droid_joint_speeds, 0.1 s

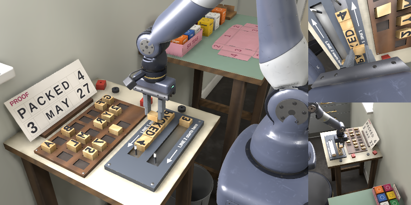R joints -4 28 109 0 43 -86, 411 23 61, 0 0 -100, 100 -1 0, 33. Torso joints 459. Base. Camera 37 655 607, 42 -71 -57, -86 -50 -1

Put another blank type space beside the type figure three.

[0.25, -0.32, 0.58, 0.00, -0.26, -0.24, 0.77, 0.000, 0.000, 0.000, 0.00]
